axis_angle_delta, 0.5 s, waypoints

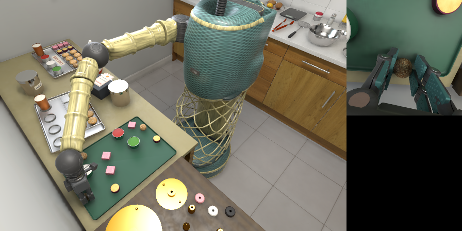R 953 45 39, 8 7 -99, 21 97 9, 33. Base. Camera 978 536 938, -50 -44 -74, -68 73 2

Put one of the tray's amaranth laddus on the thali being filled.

position: 0.0 -0.2 1.5; rotation: 0.16 -0.86 -0.48 0.1; gripper: 3.3
base: 0.0 0.0 0.0
